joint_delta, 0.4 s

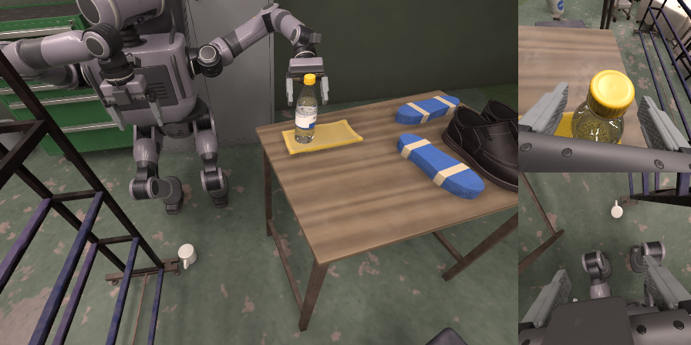R joints 118 -4 -89 69 -63 98 -105, 399 60 872, 0 0 -100, 0 -100 0, 94. L joints 55 123 -52 111 130 -35 155, 395 534 880, 84 -12 -53, -13 -99 1, 88. Torso joints 111. Camera 1018 329 1238, -70 6 -71, 13 99 -5

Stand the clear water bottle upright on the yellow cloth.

L327478718400472283566500
